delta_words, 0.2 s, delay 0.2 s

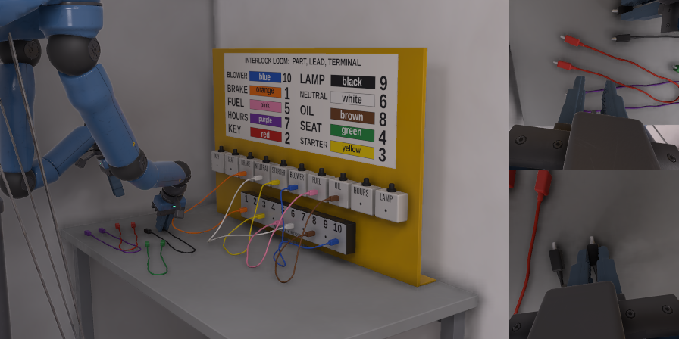R -308 577 2136, -31 86 41, 80 1 59, 13. L -444 461 2130, 23 97 10, 41 0 -91, 24. Base. Camera 596, 0 18 98, 100 2 0

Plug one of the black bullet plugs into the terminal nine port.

R left 12 up 51 near 13 close 13 L right 0 B500500500
